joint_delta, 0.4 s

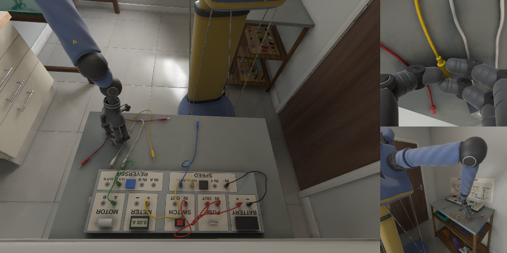R joints 75 85 -120 110 -31 -32 66, 529 -671 13, 32 -19 -93, 77 62 14, 0, tips 0 -12 159, 15 12 161, -15 3 158. Torso joints 872. Base. Camera 961 -482 793, -49 17 -86, 21 97 8

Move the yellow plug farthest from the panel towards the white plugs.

R495497500497506500499501t500507497i500491495m500499500 B500500500
